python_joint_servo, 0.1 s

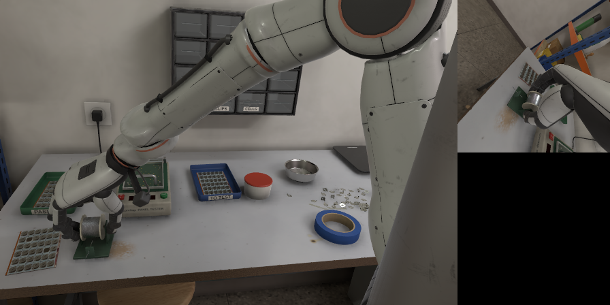R joints -44 13 116 -125 -23 91, 459 452 46, 32 -1 -95, 0 100 -1, 51, tips 22 30 176, 33 102 178, 9 102 178, -14 61 79, -31 60 72. Torso joints 355. Camera -172 303 515, 89 -20 -41, -19 -98 7
arm.servo_j([-0.760, 0.233, 2.017, -2.181, -0.396, 1.580])
arm.gripper.move(0.051)
arm.move_thumb(0.022, 0.030, 0.176)
arm.move_index(0.033, 0.102, 0.178)
arm.move_middle(0.009, 0.102, 0.178)
arm.move_ring(-0.014, 0.061, 0.079)
arm.move_little(-0.031, 0.060, 0.072)
torso.move(0.355)

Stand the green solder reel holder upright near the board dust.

arm.servo_j([-0.761, 0.234, 2.017, -2.185, -0.394, 1.581])
arm.gripper.move(0.036)
arm.move_thumb(0.022, 0.054, 0.171)
arm.move_index(0.032, 0.089, 0.175)
arm.move_middle(0.009, 0.090, 0.174)
arm.move_ring(-0.015, 0.061, 0.079)
arm.move_little(-0.030, 0.059, 0.072)
